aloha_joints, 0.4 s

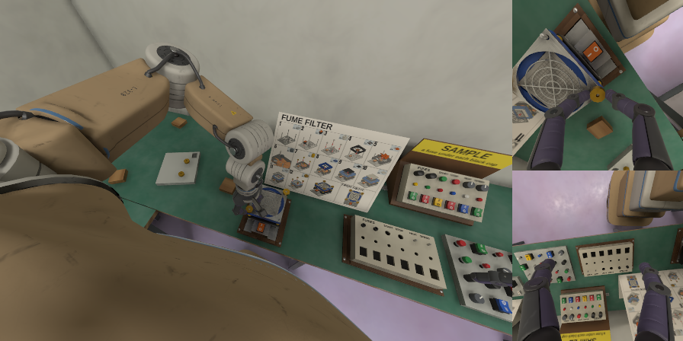R joints 146 60 -128 135 -80 26 69, 271 -365 312, 0 0 -100, 0 100 0, 126, tips 0 -74 146, 0 74 147. L joints 87 18 -112 121 -71 -15 163, 267 160 100, 0 0 -100, -88 47 0, 20, tips 0 19 147, 0 -18 148. Torso joints 587. Base. Head 28 55. Camera 80 33 645, 50 27 -82, 47 -88 0
[1.521, 0.308, -1.961, 2.105, -1.243, -0.254, 2.853, 0.16, 0.000, 0.019, 0.147, 0.000, -0.018, 0.148, 2.556, 1.042, -2.242, 2.362, -1.401, 0.460, 1.199, 1.00, 0.000, -0.074, 0.146, 0.000, 0.074, 0.147, 0.587, 0.000, 0.000, 0.000, 0.490, 0.959]

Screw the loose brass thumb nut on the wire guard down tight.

[1.526, 0.302, -1.971, 2.105, -1.234, -0.254, 2.645, 0.02, 0.000, 0.001, 0.139, 0.000, 0.009, 0.135, 2.557, 1.043, -2.242, 2.363, -1.401, 0.460, 1.199, 1.00, 0.000, -0.074, 0.146, 0.000, 0.074, 0.147, 0.587, 0.000, 0.000, 0.000, 0.490, 0.959]
